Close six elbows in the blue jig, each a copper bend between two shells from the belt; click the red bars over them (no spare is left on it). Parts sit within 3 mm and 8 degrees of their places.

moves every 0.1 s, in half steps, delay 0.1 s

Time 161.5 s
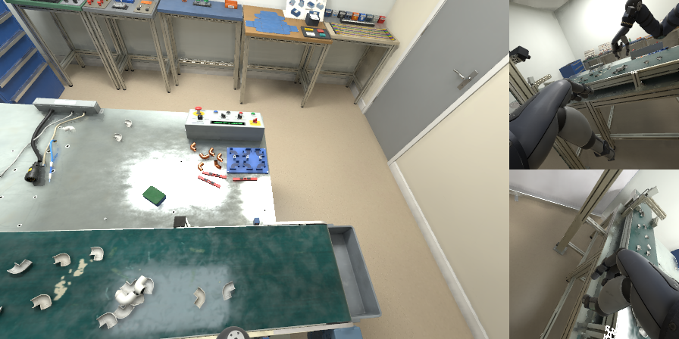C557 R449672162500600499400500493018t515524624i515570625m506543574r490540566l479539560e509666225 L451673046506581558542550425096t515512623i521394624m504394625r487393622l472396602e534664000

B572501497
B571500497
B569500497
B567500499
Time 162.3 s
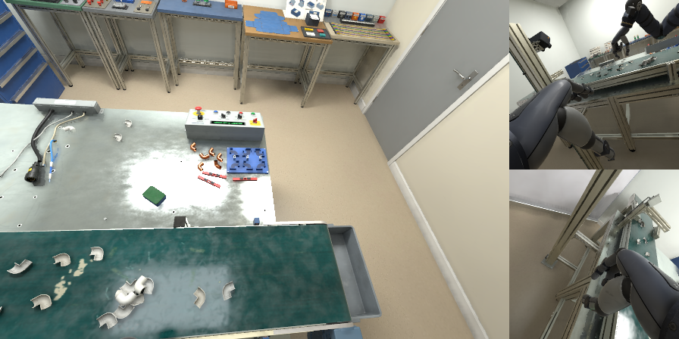C557 R389672158500600500400500493018t515524624i515570625m506543574r490540566l479539560e449666221 L390673042507581558542550424096t515512623i521394624m504394625r487393622l472396602e472664000

B551500500
B546500499
B541500499
B536500500
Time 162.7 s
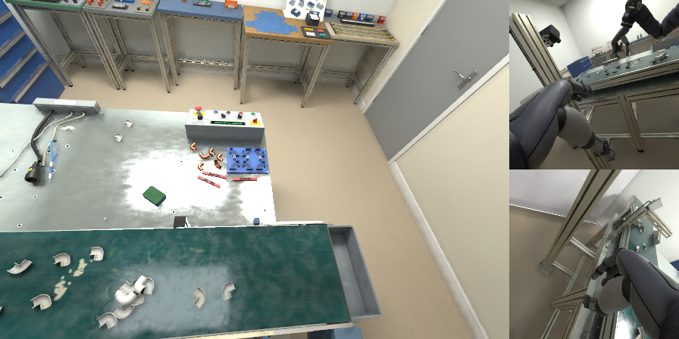C557 R368672157500600499400500494018t515524624i515570625m506543574r490540566l479539560e426666220 L368673041507581558542550424096t515512623i521394624m504394625r487393622l472396602e449664000

B531500500
B525500500
B519500500
B513500500
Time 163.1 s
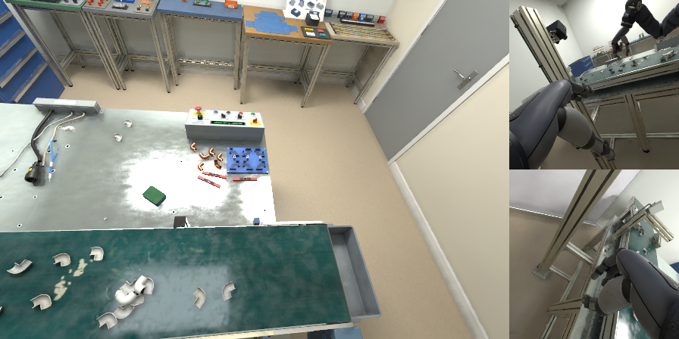C557 R355672156500600499400500494018t515524624i515570625m506543574r490540566l479539560e412666219 L355673040507581558542550424096t515512623i521394624m504394625r487393622l472396602e435664000

B507500500
B502500500
B501500496
B501500489
